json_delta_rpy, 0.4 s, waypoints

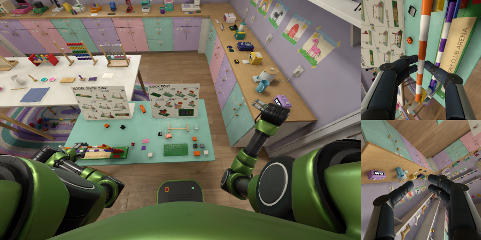R 515 -472 1156, 83 -12 -54, 37 85 38, 29, tips 0 -24 146, 12 22 147, -12 22 146. L 393 618 921, 71 0 -70, -70 1 -71, 9, tips 0 14 145, 12 -12 146, -12 -12 147. Base. Head -2 58. Camera 101 -2 1694, 53 -2 -85, -4 -100 0

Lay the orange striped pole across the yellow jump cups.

{"right": {"position": {"x": 0.0, "y": 0.2, "z": 0.1}, "rotation": {"roll": 0.1, "pitch": 0.0, "yaw": 0.0}, "thumb": {"thumb_x": 0.0, "thumb_y": -0.7, "thumb_z": -0.8}, "index": {"index_x": 0.0, "index_y": -0.1, "index_z": 0.1}, "middle": {"middle_x": 0.0, "middle_y": 0.3, "middle_z": -0.1}}, "left": {"position": {"x": 0.0, "y": -0.3, "z": -13.6}, "grip": 0.00, "thumb": {"thumb_x": 0.0, "thumb_y": -11.2, "thumb_z": -4.2}, "index": {"index_x": 0.0, "index_y": 9.3, "index_z": -4.2}, "middle": {"middle_x": 0.0, "middle_y": 11.8, "middle_z": -4.9}}, "base": {"forward": 0.1, "left": 0.2, "turn_left": 0.0}, "head": {"pan": -0.2, "tilt": 0.0}}
